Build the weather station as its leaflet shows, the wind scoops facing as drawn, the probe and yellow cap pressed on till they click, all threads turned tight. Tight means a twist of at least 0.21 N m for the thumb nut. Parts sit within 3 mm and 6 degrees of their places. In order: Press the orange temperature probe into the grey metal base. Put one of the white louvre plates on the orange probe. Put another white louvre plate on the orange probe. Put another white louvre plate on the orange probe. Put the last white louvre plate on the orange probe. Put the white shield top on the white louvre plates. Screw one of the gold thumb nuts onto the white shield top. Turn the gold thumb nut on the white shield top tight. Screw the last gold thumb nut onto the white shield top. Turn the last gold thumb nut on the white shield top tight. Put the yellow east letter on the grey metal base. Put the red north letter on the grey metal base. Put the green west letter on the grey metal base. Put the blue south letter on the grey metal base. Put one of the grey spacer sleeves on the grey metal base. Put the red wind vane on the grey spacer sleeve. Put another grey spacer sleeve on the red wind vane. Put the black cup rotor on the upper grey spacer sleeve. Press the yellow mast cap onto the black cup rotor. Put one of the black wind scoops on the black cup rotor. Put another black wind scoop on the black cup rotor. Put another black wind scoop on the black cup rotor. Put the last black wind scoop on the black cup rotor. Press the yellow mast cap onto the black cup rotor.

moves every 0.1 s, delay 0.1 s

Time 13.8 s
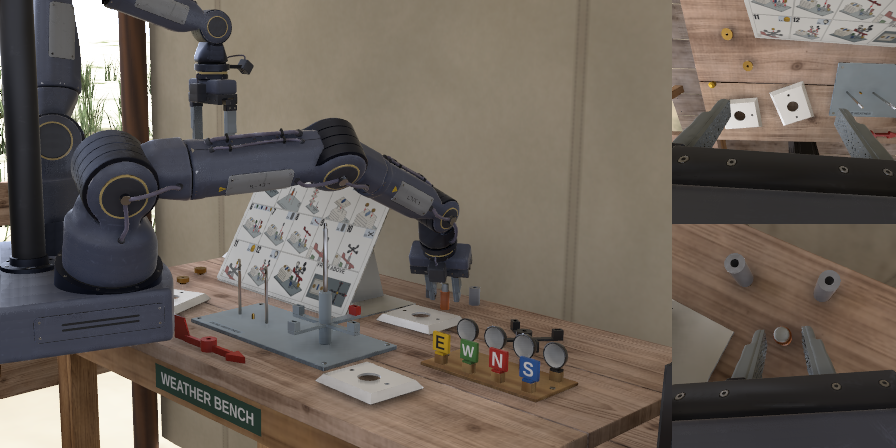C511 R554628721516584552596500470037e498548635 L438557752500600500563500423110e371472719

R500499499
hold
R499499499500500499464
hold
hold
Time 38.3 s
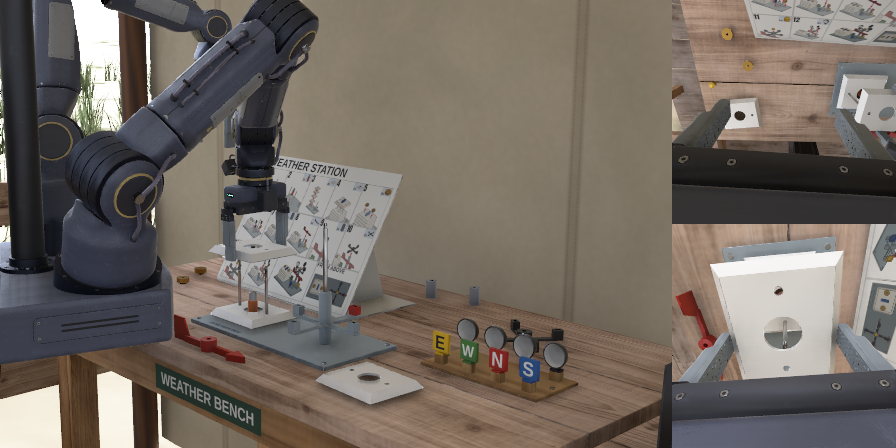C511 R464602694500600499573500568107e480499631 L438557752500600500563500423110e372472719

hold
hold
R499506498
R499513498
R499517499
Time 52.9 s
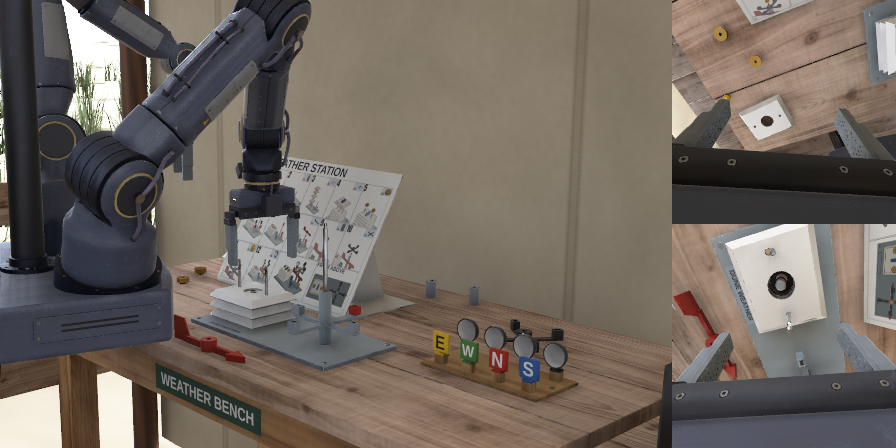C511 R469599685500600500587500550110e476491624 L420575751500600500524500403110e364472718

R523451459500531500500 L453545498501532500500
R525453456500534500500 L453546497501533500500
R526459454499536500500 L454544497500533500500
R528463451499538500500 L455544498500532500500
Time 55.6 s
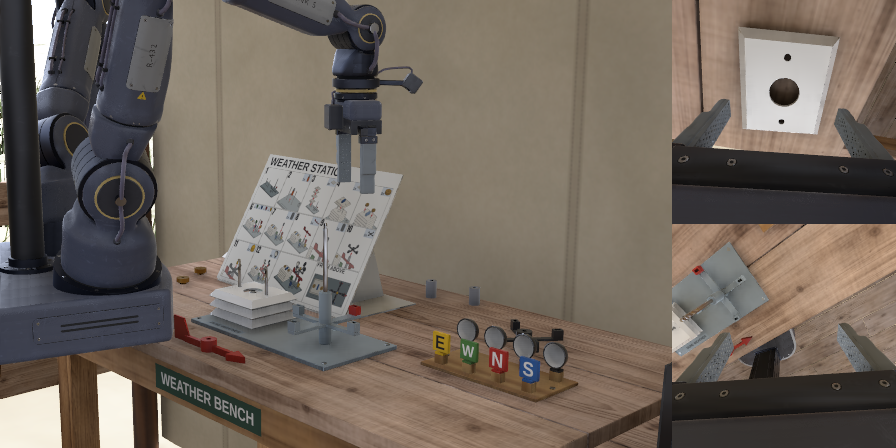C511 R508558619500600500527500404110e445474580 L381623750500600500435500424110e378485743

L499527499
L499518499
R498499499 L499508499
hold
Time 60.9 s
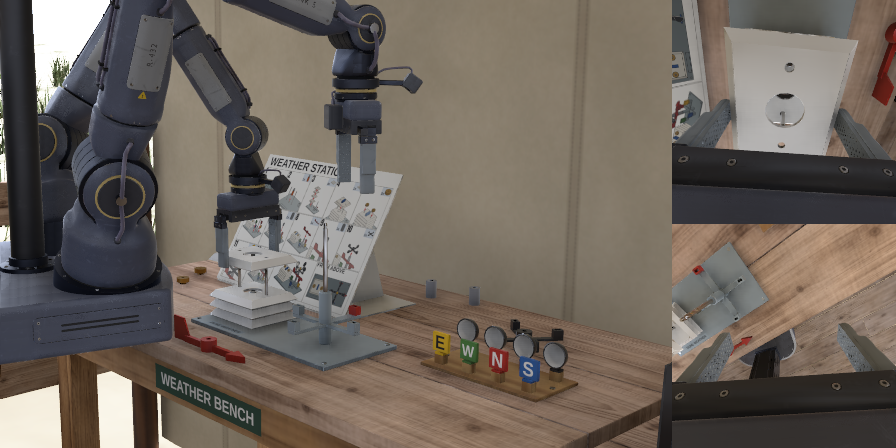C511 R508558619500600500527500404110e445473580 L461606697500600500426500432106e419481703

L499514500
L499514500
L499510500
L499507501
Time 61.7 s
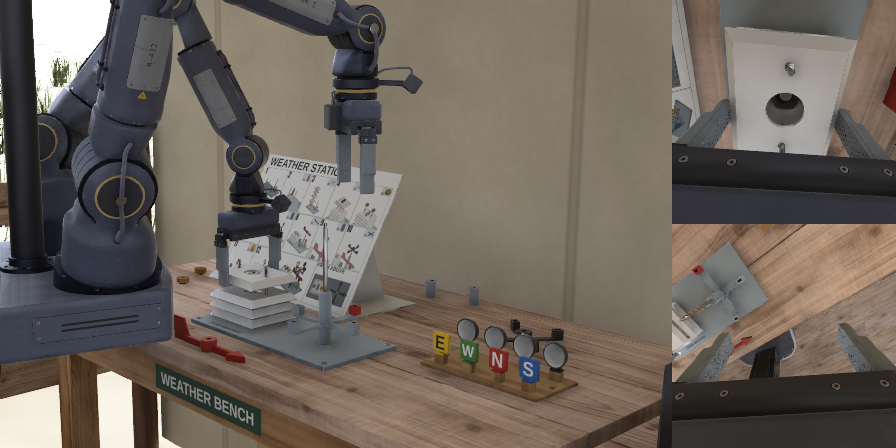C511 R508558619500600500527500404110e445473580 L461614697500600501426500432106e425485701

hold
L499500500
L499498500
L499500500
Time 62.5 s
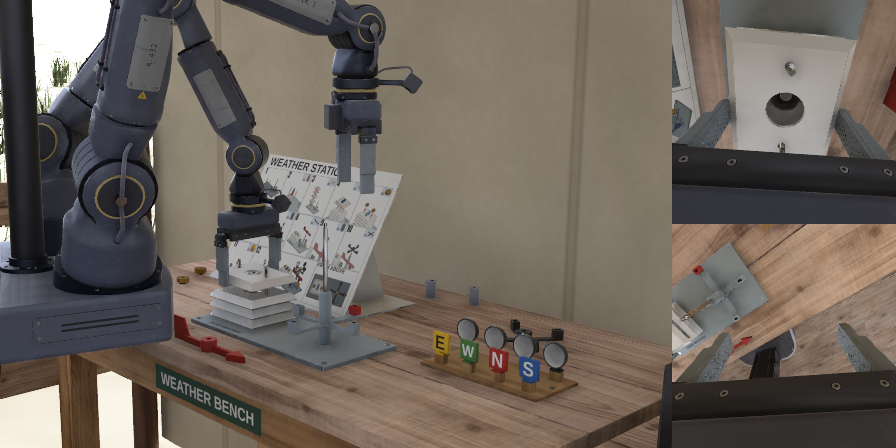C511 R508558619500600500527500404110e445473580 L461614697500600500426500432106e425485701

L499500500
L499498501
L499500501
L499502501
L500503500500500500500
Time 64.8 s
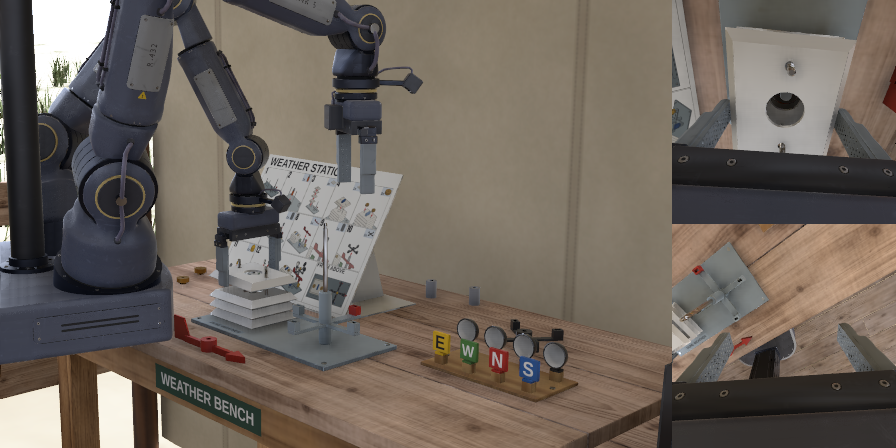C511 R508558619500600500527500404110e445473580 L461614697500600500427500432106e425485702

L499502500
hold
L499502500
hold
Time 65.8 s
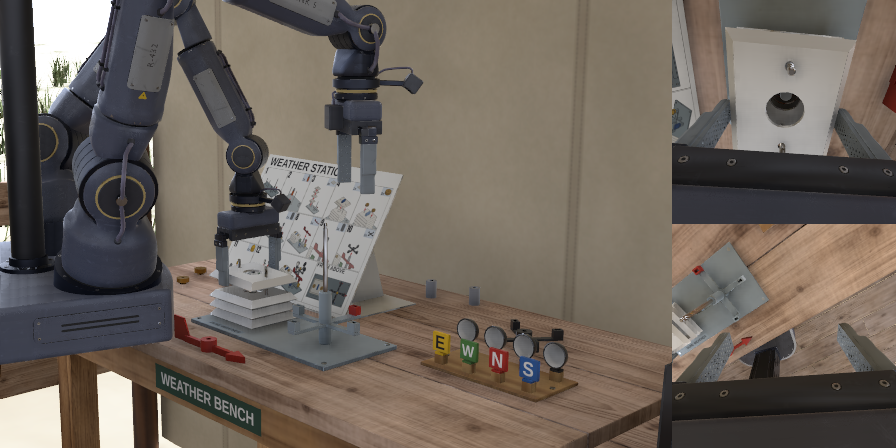C511 R508558619500600500527500404110e445473580 L461614697500600500427500432106e425485702

hold
hold
L499499500
L499497500
L499499500
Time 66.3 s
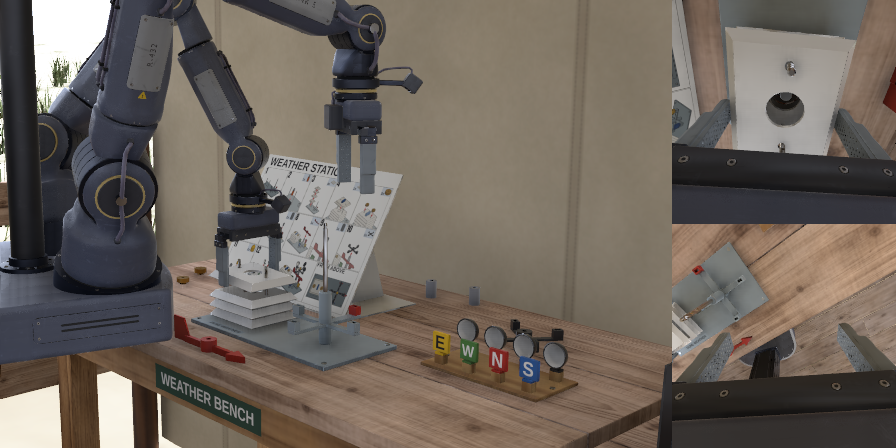C511 R508558619500600500527500404110e445473580 L461614697500600500427500432106e425485702

L499503500
hold
hold
hold
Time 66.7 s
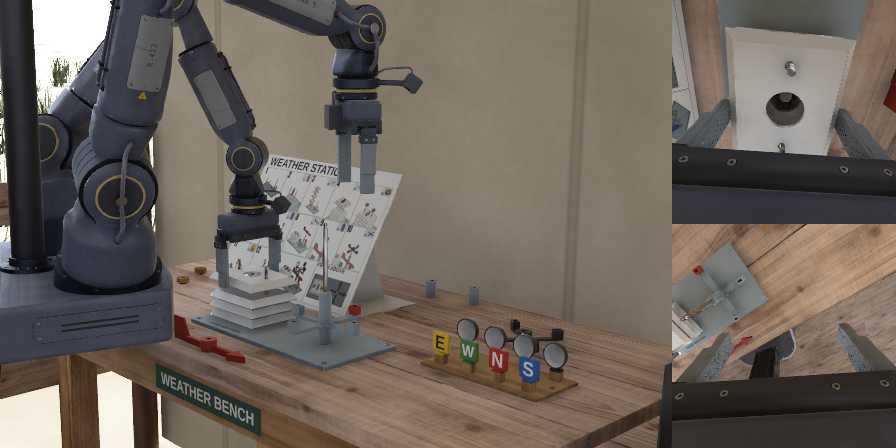C511 R508558619500600500527500404110e445473580 L461614697500600500427500432106e426485702

L499504501
L499508501
L499509500
L499507500
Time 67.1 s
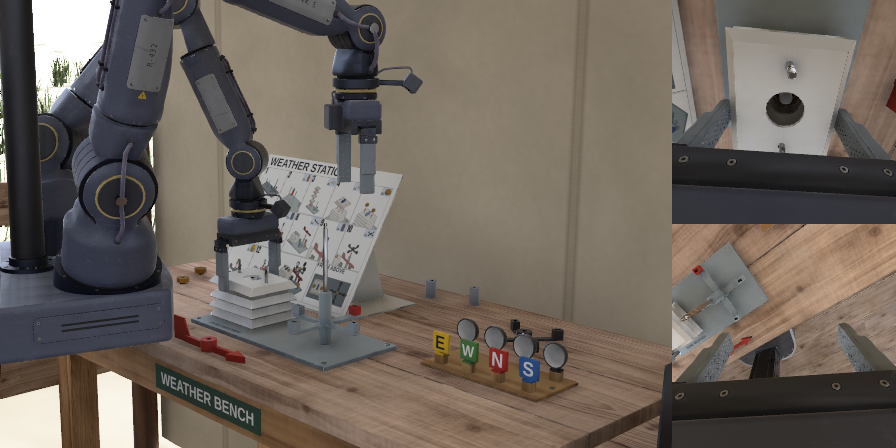C511 R508558619500600500527500404110e445473580 L460617697500600500427500432106e427487702

L499505500
L499503501
hold
hold
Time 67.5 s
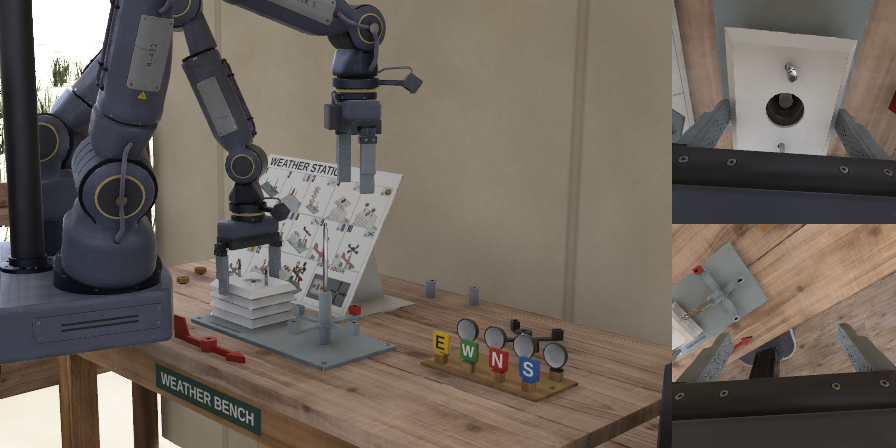C511 R508558619500600500527500404110e445473580 L461618697501600499427500432106e428488702

L499502501501500501510
hold
L499497501
L499489501
L496478505
L491466513
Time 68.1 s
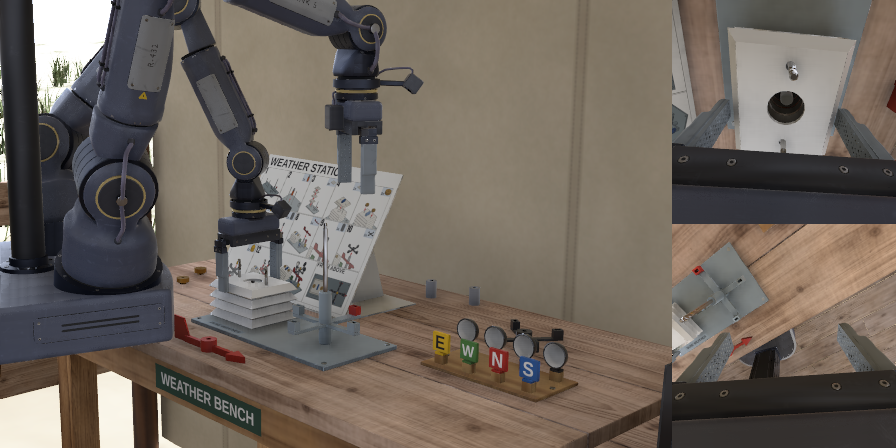C511 R508558619500600500527500404110e445473580 L461615697500600499427500432110e427487702

L483466529
L473475545
L467485556
L467488559e465492529
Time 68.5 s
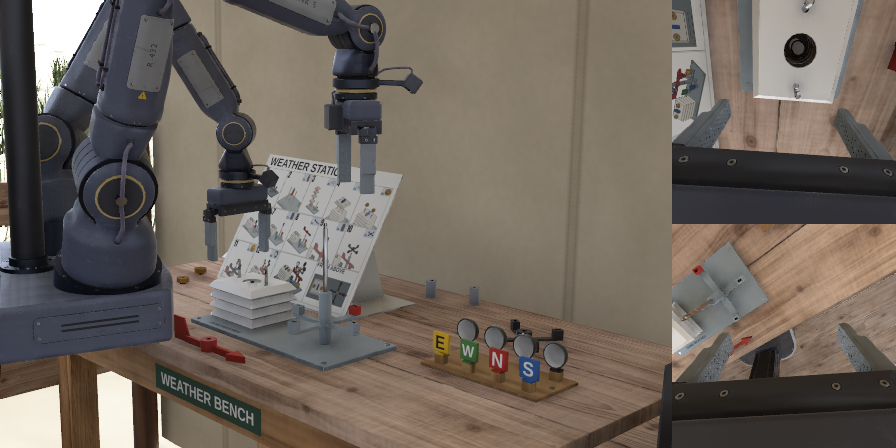C511 R508558619500600500527500404110e445473580 L453604711500600500426500432110e413479710

L469489559e467495525
L471490560e470498523
L475492562
L478493564
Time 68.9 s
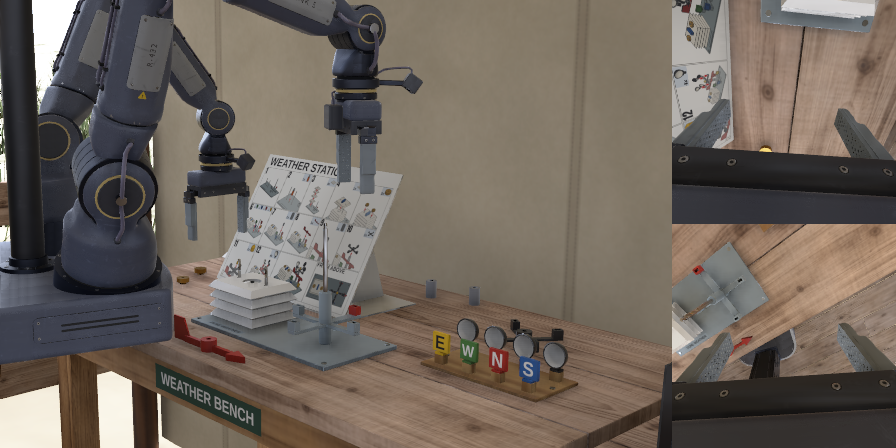C511 R508558619500600500527500404110e445473580 L441599736500600499426500432110e399477721

L482495566
L486496565
L491497565
L496497567
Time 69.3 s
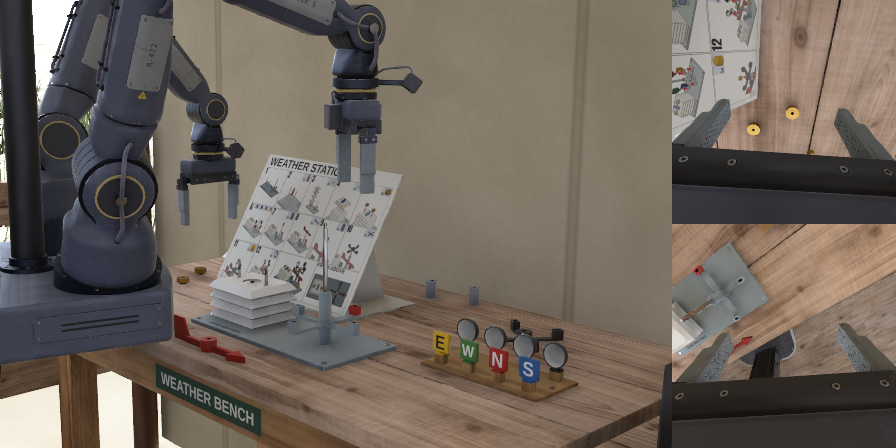C511 R508558620500600500527500404110e445473580 L434597763500600499427500432110e393479730

L503500565
L508503566
L514507564
L520511563
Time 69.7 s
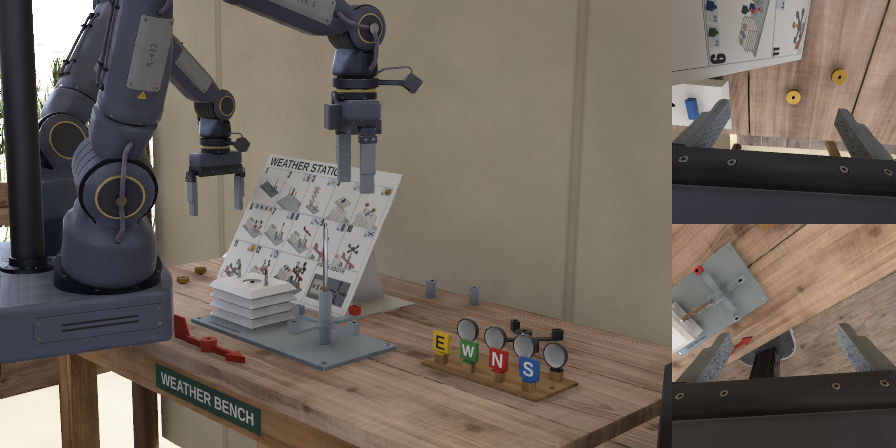C511 R508558620500600500527500404110e445473580 L436598790500600499427499432110e397488742

L525516559
L528520555
L528521550
L525519542
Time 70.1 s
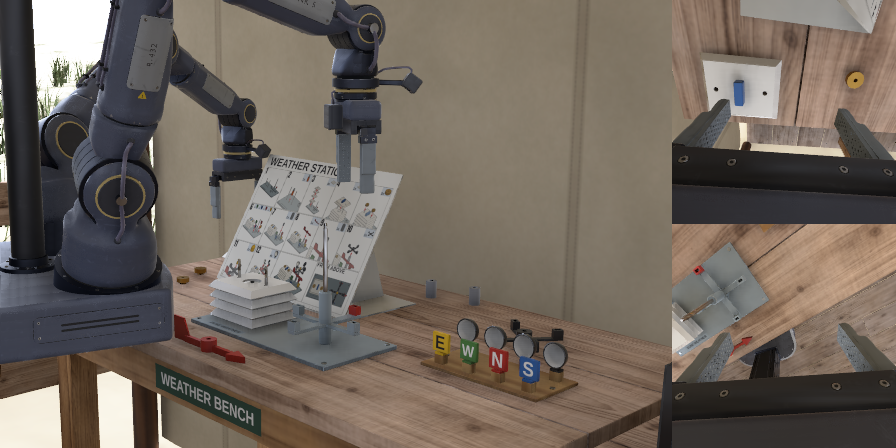C511 R508558620500600500527500404110e445473580 L446605815500600499426499432110e406507755

L521517534
L515517523
L508517512
L503511504
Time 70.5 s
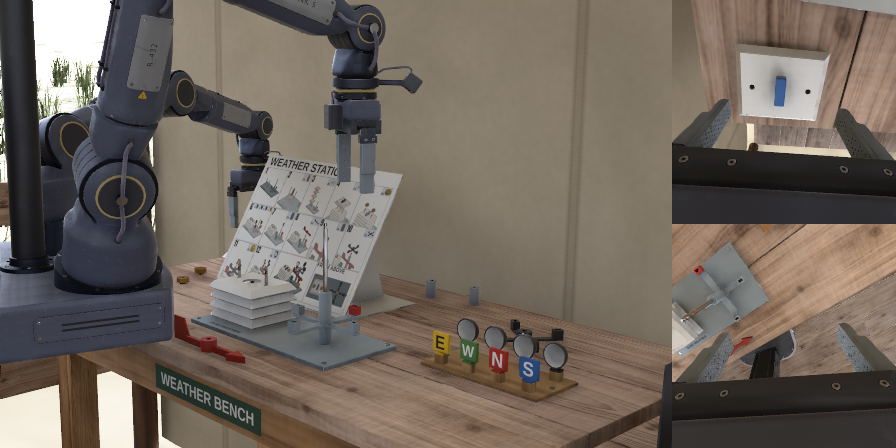C511 R508558620500600500527500404110e445473580 L453613827500600499426499432110e413531763

hold
hold
hold
hold
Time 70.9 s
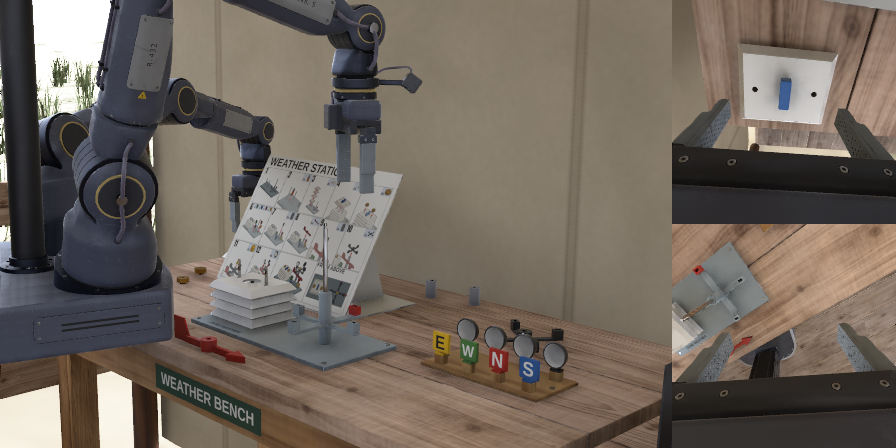C511 R508558620500600500527500404110e445473580 L453615828500600499427500432110e414536763

hold
hold
L500498498
hold
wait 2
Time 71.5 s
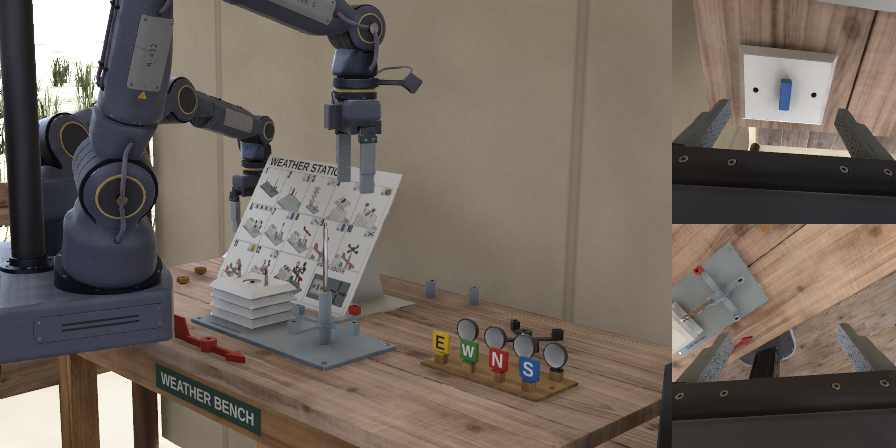C511 R508558620500600500527500404110e445473580 L454615828500600500427500432110e414535763

L500506499500501500460
L500515498500501500460
L500524498500500500460
L500528498
L500524498500500500460
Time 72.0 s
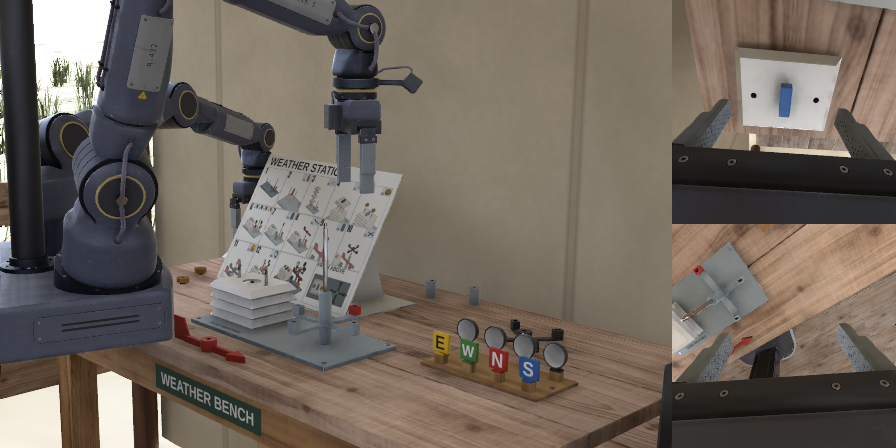C511 R508558620500600500527500404110e445473580 L454621827500600499426500433106e415539764

L499517498501500500460
L499508499501500500460
L499502499500500500469
hold
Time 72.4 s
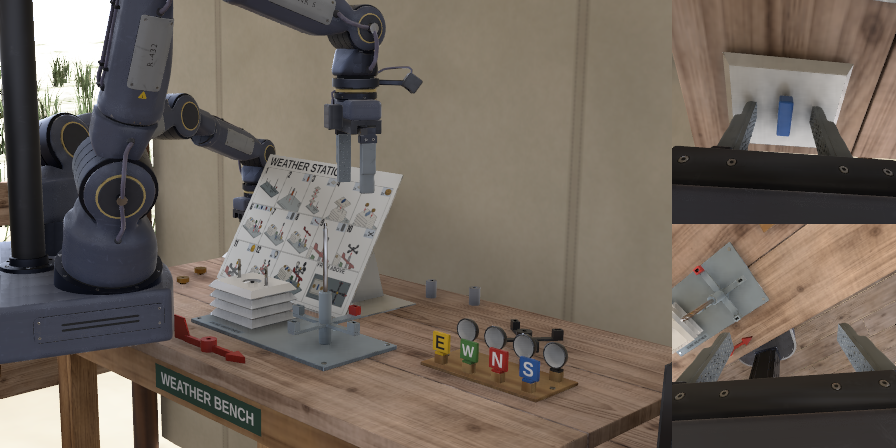C511 R508558620500600500527500404110e445473580 L454629827500600500426500433048e415543764

hold
hold
hold
L499499499500500500468
hold
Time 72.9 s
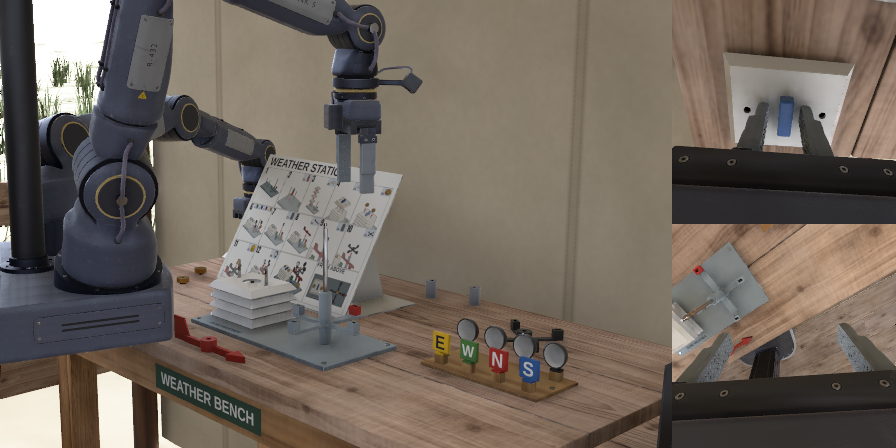C511 R508558620500600500527500404110e445473580 L454629827500600500426499433032e415544764

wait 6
L499500499
hold
hold
L499492498
L497483497
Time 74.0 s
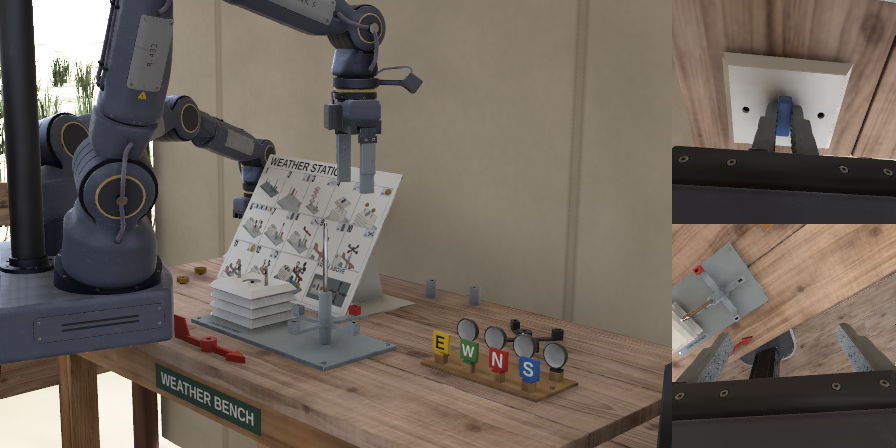C511 R508558620500600500527500404110e445473580 L454629827500600500426499433013e415544764

L490473490501503499500
L480470480500506499500e489441491
L472468471500509500500e484435486
L464468464500511501500
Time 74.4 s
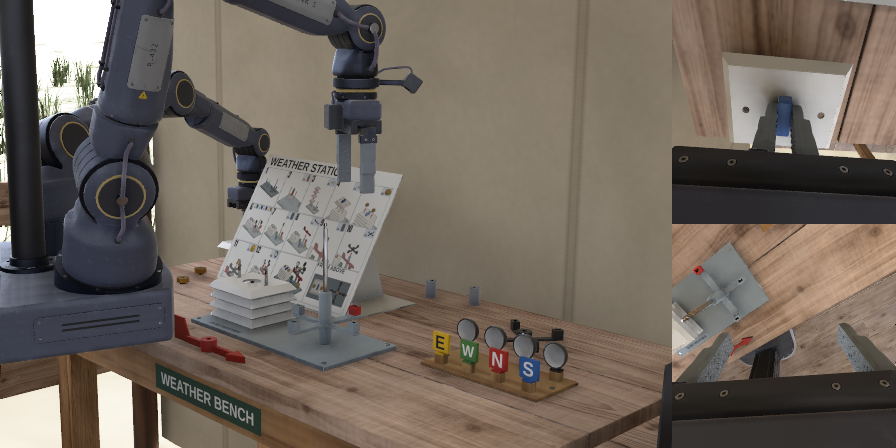C511 R508558620500600500527500404110e445473580 L450620824501600500423500436013e412528762

L460470458500513500500
L459472453499515500500
L459474450499516501500
L460477447499517501500
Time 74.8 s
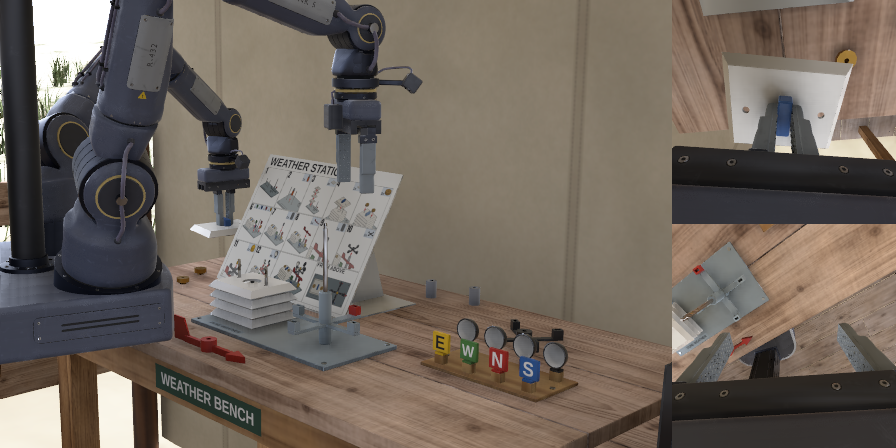C511 R508558620500600500527500404110e445473580 L435608807501600501413501450013e400502754

L462479444499518500500
L467482440499520500500
L475484438499521501500
L487487435499522501500
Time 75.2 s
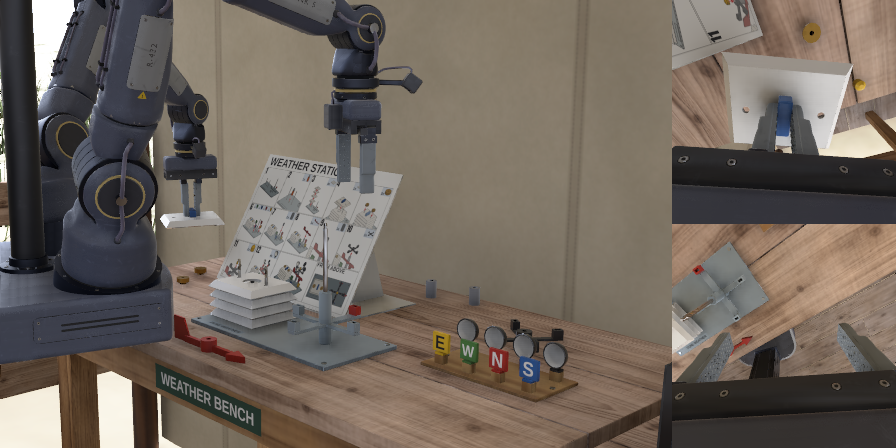C511 R508558620500600500527500404110e445473580 L420599785501600500403501474013e385485741

L500489434499522501500
L512491434499522501500
L521493435499522500500
L527495437500521500500
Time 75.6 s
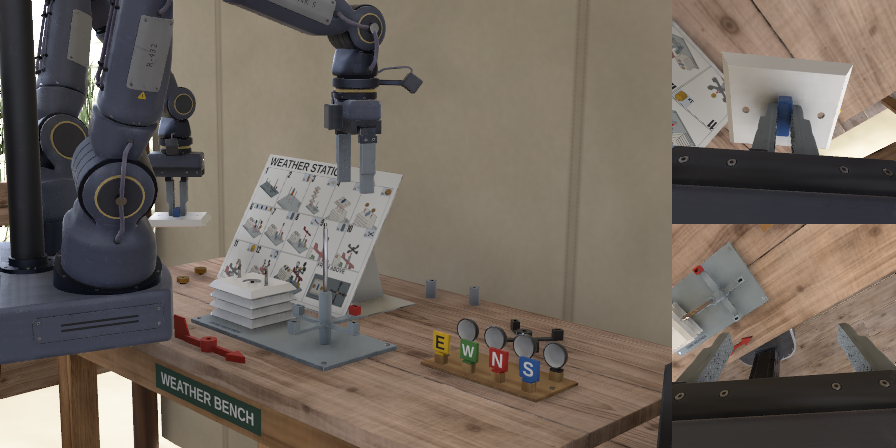C511 R508558620500600500527500404110e445473580 L419595758500600500400500505013e377476729

L532496439500521500500
L535497441499520500500
L538498442499520500500
L539498444499519500500e536502494
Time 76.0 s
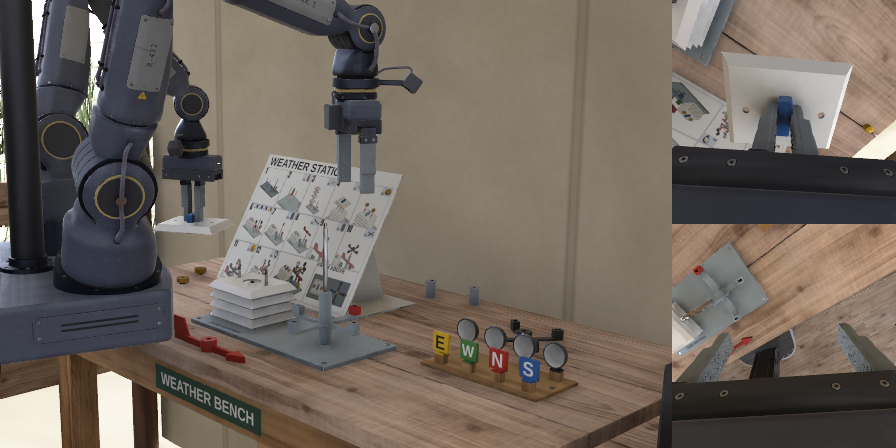C511 R508558620500600500527500404110e445473580 L432593733500600500406500535013e381475726

L542498445500519500500
L543499447500519499500
L542501449499518499500
L539505452499517500500
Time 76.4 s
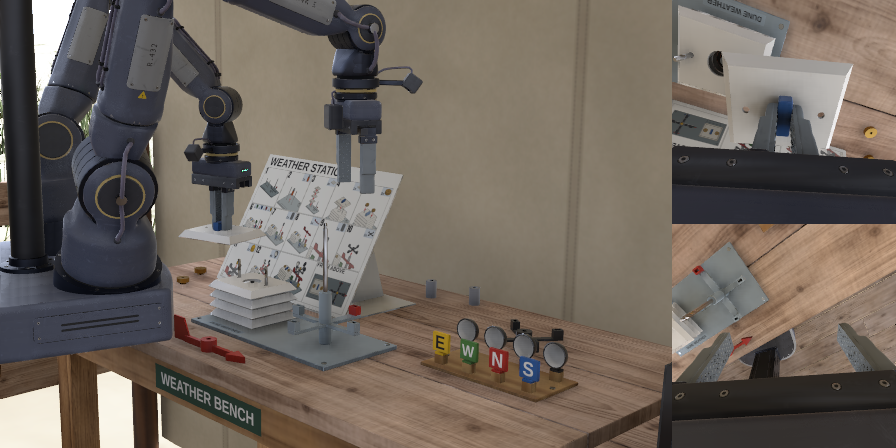C511 R508558619500600500527500404110e445473580 L449593711499600500419499559013e397477723

L532509461499513500500
L517514478500507500500
L506514492500503499500
hold
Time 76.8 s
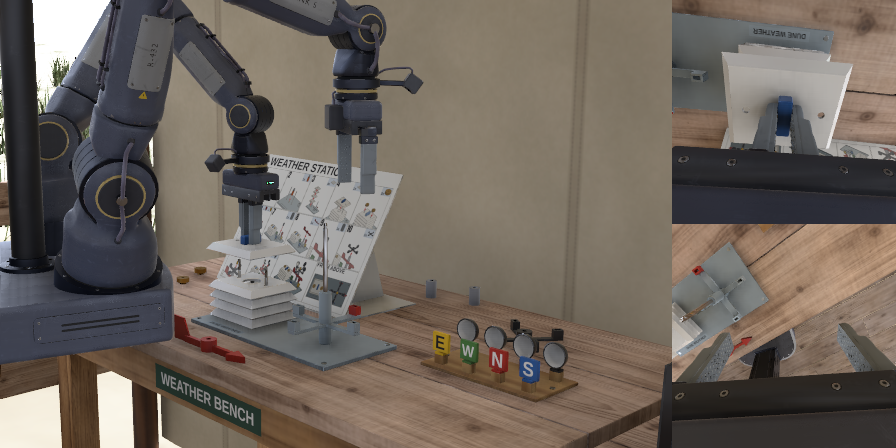C511 R508558619500600500527500404110e445473580 L461596696499600500431500573013e413482719

L498502501
hold
hold
hold
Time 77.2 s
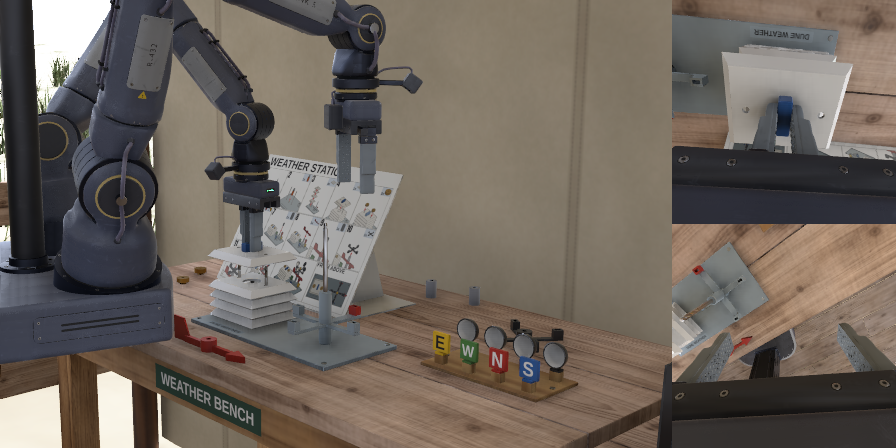C511 R508558619500600500527500404110e445473580 L462599695500600500432500574013e414483719

L499499501
L499499502
hold
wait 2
L499506500
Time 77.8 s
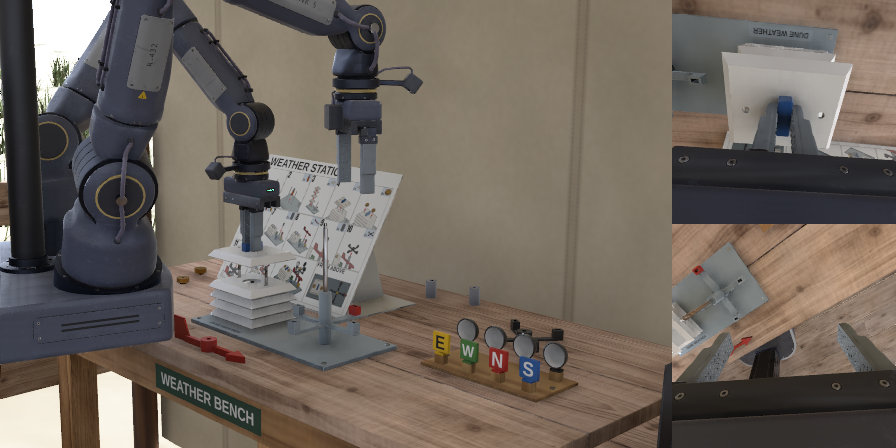C511 R508558619500600500527500404110e445473580 L462599695500600500432500573013e414483719

L499512500
L499514500
L499512500
L499511500
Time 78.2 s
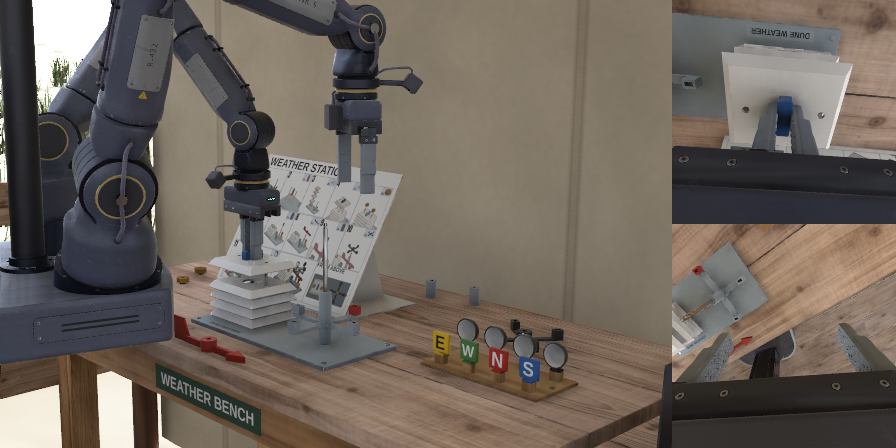C511 R508558619500600500527500404110e445473580 L462603695499600500432500573013e417484719

L499511500
L499511500
L499510500
L499506500
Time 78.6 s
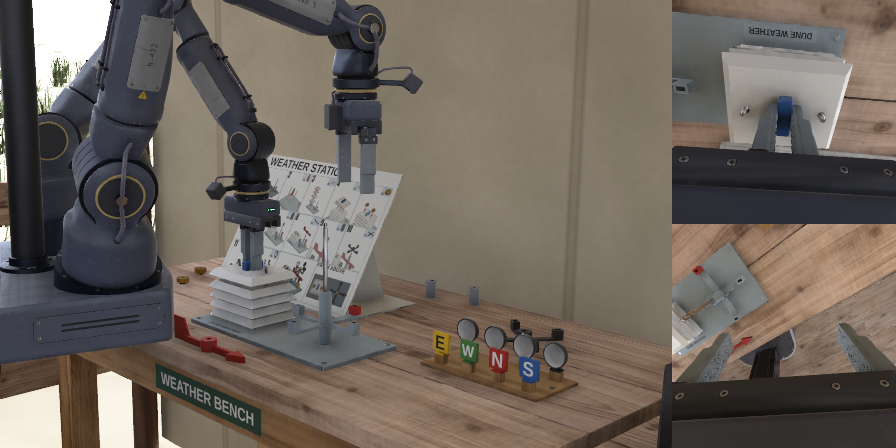C511 R508558619500600500527500404110e445473580 L462608695499600500432500573013e421486718

hold
hold
L499502500500500500531
hold
hold
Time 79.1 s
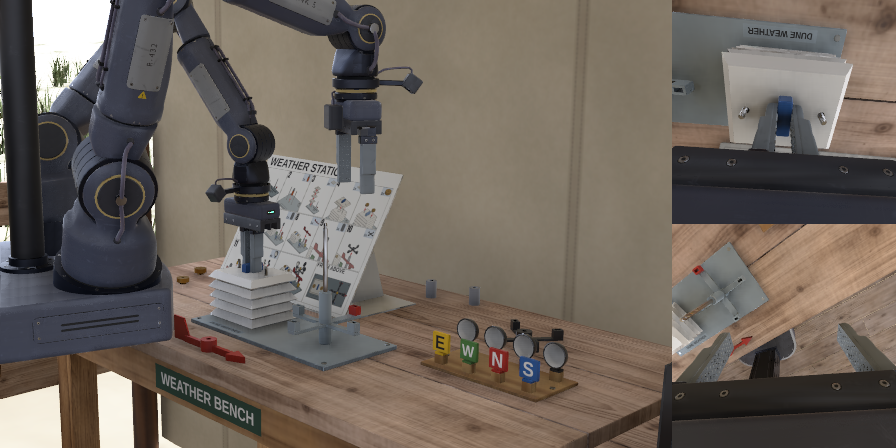C511 R508558619500600500527500404110e445473580 L462609695500600500432500574013e422487718

hold
hold
hold
L501500498
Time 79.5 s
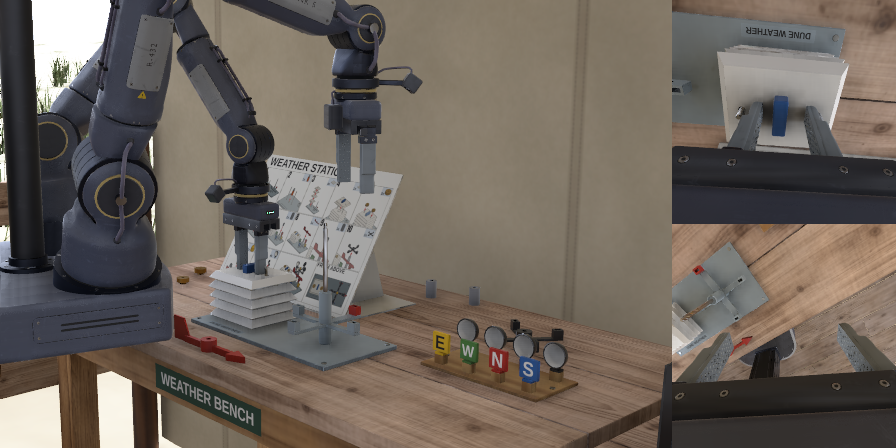C511 R508558620500600500527500404110e445473580 L462609696500600500432500573043e422487718

L501493498
L499484500500497500500
L492480511500485500500
L485482522500472500500
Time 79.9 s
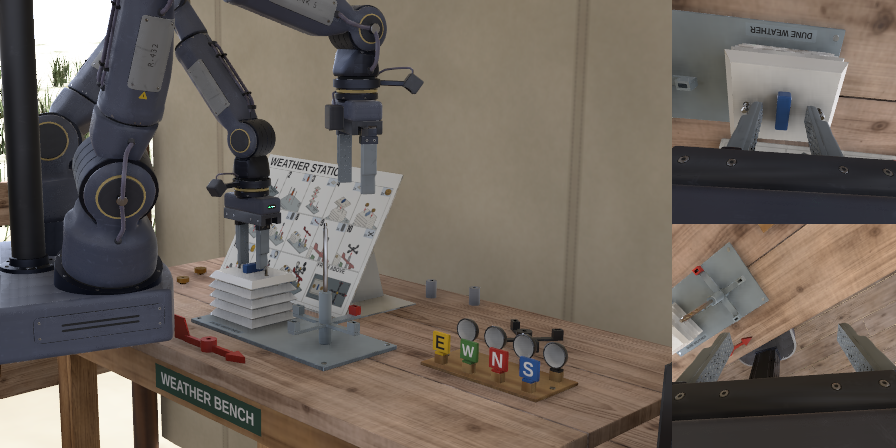C511 R508558619500600500527500404110e445473580 L462605696499600500430500571044e420486718

L481493530500461500500
L479502534500455500500
L478507536500452500500e488494500
L478507536500453500500e490495500
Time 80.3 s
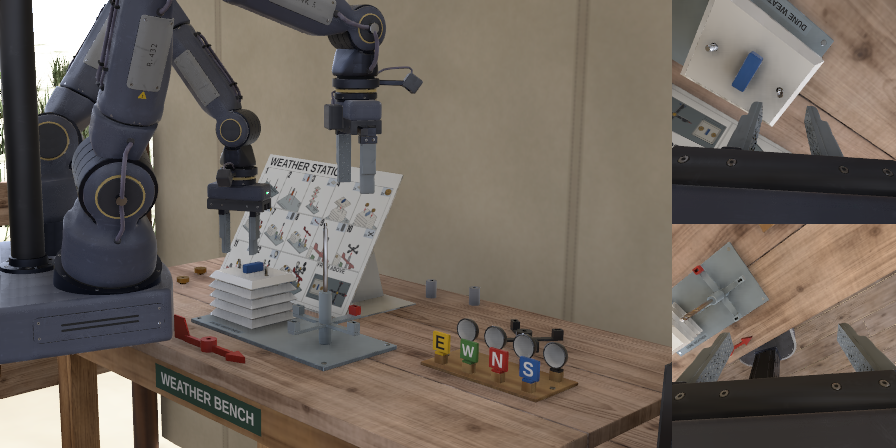C511 R508558619500600500527500404110e445473580 L454603708500600500402500521044e411481720

L478507535500453500500
L478507536500453500500
L478508536501452500500
L478508536501453500500
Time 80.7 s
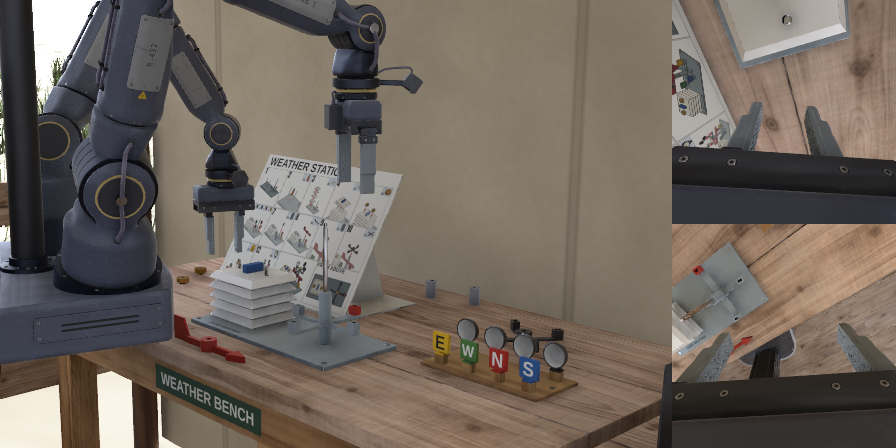C511 R508558619500600500527500404110e445473580 L446606723500600499411500455044e407480721

L477508536500452500500
L478507536500453500500
L478507536500452500500
L478507536500452500500
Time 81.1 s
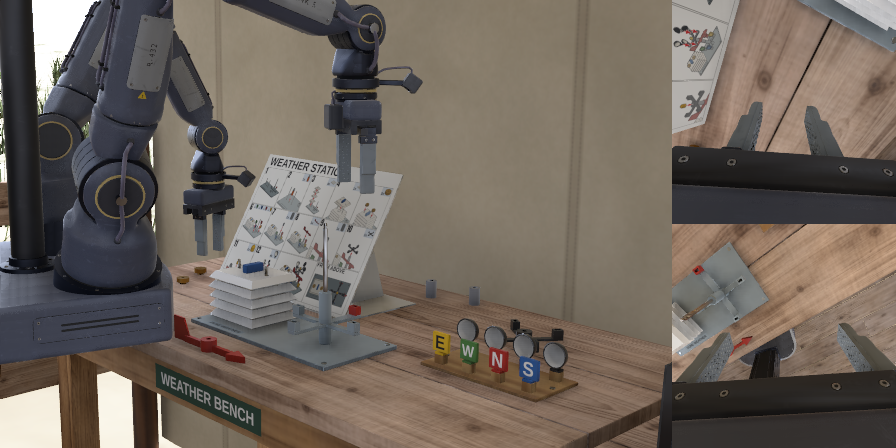C511 R508558619500600500527500404110e445473580 L437610738501600500460500408044e405480724

L477508536500452501500
L478508535500453501500
L478507535501453500500
L478507535501453500500e506509510
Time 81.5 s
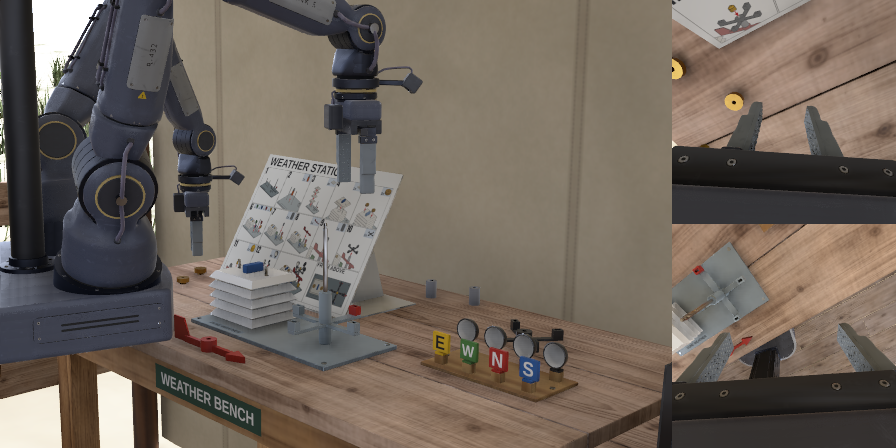C511 R508558620500600500527500404110e445473580 L428613753500600499529499404044e405483729

L479508534500454500500
L480511533500457500500
L486514523500470500500
L492516511500484500500
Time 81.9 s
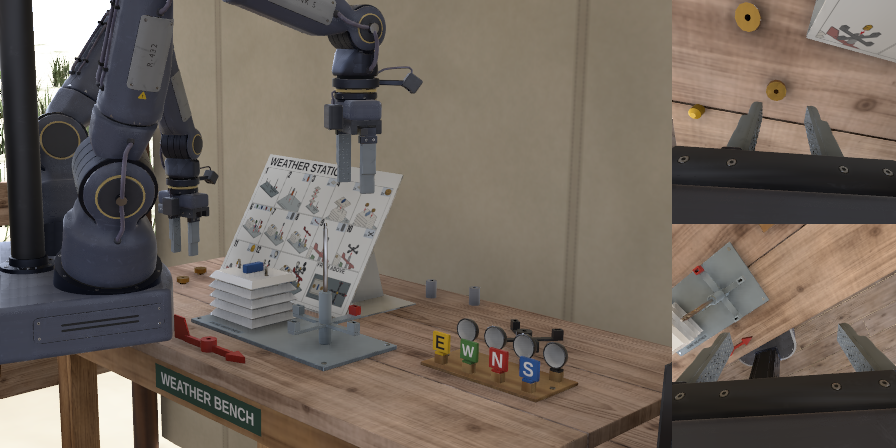C511 R508558620500600500527500404110e445473580 L419617767500600500580500440044e407487734

L497510503
hold
hold
hold
hold
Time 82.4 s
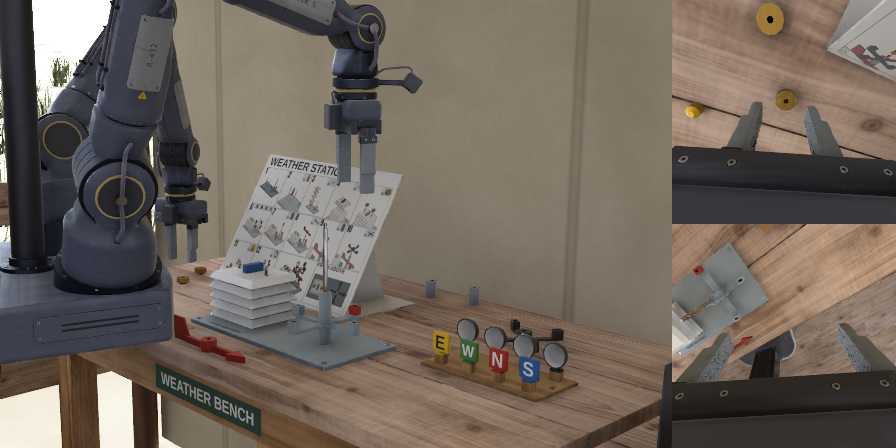C511 R508558620500600500527500404110e445473580 L418621769500600500585500447044e409491738

hold
L500500499
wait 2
L499499499
hold
L499500499
L500506499
